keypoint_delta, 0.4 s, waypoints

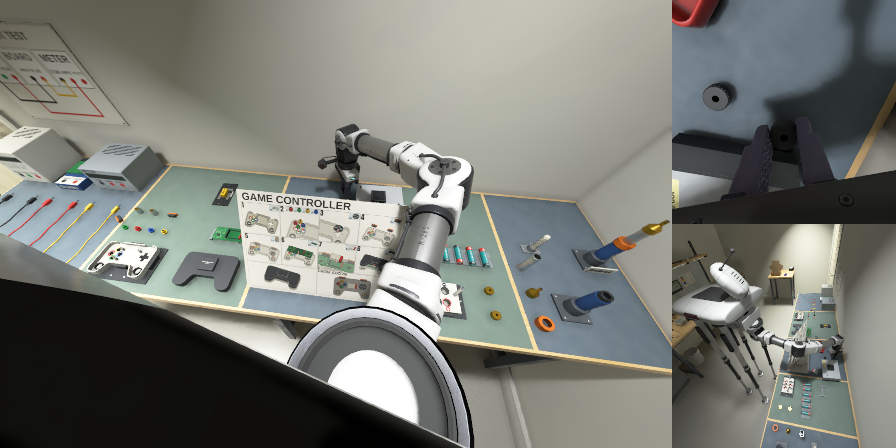R 37 614 616, 0 100 0, -35 0 94, 23. Base. Head 21 54. Camera 659, 0 80 59, 100 0 0

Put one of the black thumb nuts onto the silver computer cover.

R535455503517500530484500472 B500500500
